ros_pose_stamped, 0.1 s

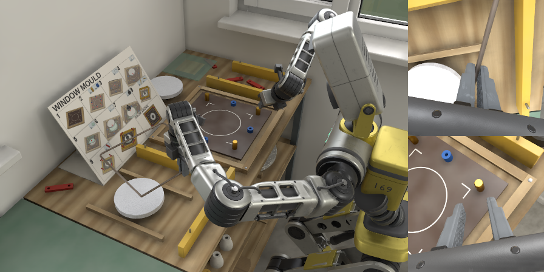R 370 -175 891, 49 -41 -77, -65 -76 -1, 31. L 459 255 900, 0 -1 -100, -92 39 0, 5. Base. Camera -17 1005 1773, 37 -67 -64, -89 -46 -2
right_pose: {position: {x: 0.3704, y: -0.1749, z: 0.8906}, orientation: {x: 0.881, y: -0.327, z: 0.322, w: 0.115}}
right_gripper: {position: 0.0306}
left_pose: {position: {x: 0.4595, y: 0.2546, z: 0.9004}, orientation: {x: 0.553, y: -0.833, z: 0.004, w: 0.003}}
left_gripper: {position: 0.0054}
base: {forward: 0.0000, left: 0.0000, turn_left: 0.000}

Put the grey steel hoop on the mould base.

right_pose: {position: {x: 0.3559, y: -0.2104, z: 0.9125}, orientation: {x: 0.863, y: -0.368, z: 0.319, w: 0.133}}
left_pose: {position: {x: 0.4670, y: 0.2013, z: 0.9044}, orientation: {x: 0.440, y: -0.898, z: 0.012, w: 0.000}}
left_gripper: {position: 0.0000}
base: {forward: 0.0000, left: 0.0001, turn_left: 0.000}
